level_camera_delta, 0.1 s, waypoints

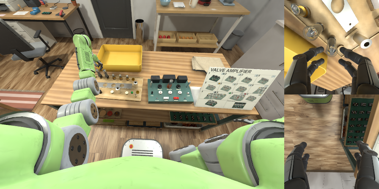R 600 590 91, 0 100 0, 1 0 100, 126, tips 18 -74 147, 18 74 147, -18 74 147, -18 -74 147. L -388 575 598, -11 99 13, -77 0 -64, 41, tips 19 29 146, 18 -28 146, -18 -28 146, -18 28 146. Base. Camera 1459, 0 86 52, 100 0 0

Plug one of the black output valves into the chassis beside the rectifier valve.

R500500500500499500500i500500500m500500500r500500500 L500500500500500500484t500489500i500510500m500511500r500489500 B500500500
